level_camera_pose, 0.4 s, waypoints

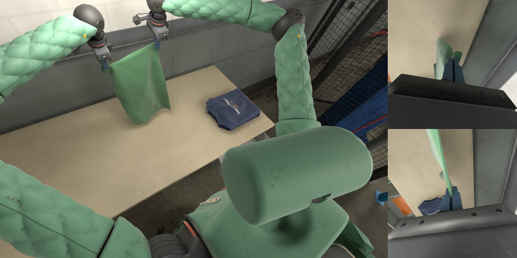R -134 483 801, -13 97 18, -55 -22 80, 3. L -340 508 659, -12 97 19, -54 -22 81, 2. Base. Camera 1828, 7 82 57, 100 -9 0
R467621450487597518445478580003 L415627415488597519446478581002 B500500500

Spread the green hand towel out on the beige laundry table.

R467621450487597518445477581000 L415627415488597519445478581000
